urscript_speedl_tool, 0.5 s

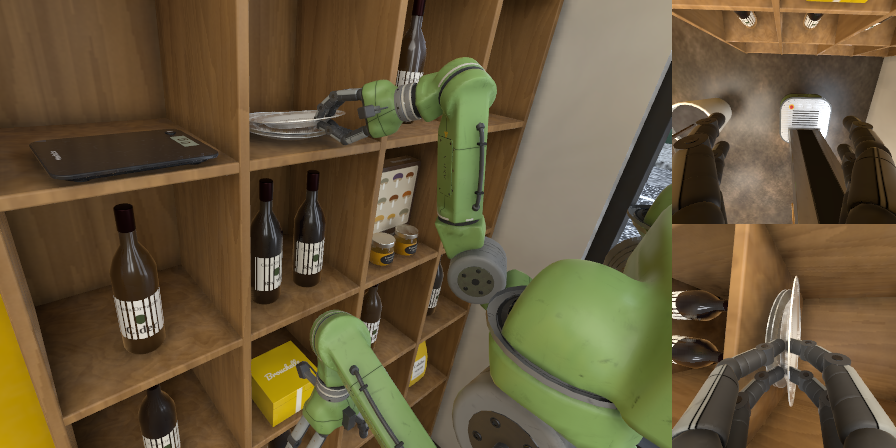R -2 158 746, -81 35 47, -30 -94 18, 0, tips 18 -5 145, 18 7 146, -18 6 146, -18 -7 146. L 44 666 447, 0 100 0, 77 0 64, 126, tips 18 74 147, 18 -74 147, -18 -74 147, -18 74 147. Camera 1731, 4 45 89, 100 -9 0

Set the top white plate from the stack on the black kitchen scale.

speedl(in_tool([0.000, 0.048, -0.019, -0.18, 0.00, 0.00]), a=5) # right
rq_move(255) # right
set_thumb([0.000, 0.000, 0.000]) # right
set_index([0.000, 0.000, 0.000]) # right
set_middle([0.000, 0.000, 0.000]) # right
set_ring([0.000, 0.000, 0.000]) # right
speedl(in_tool([0.000, 0.000, 0.000, 0.00, 0.00, 0.00]), a=5) # left
rq_move(0) # left
set_thumb([0.000, 0.000, 0.000]) # left
set_index([0.000, 0.000, 0.000]) # left
set_middle([0.000, 0.000, 0.000]) # left
set_ring([0.000, 0.000, 0.000]) # left
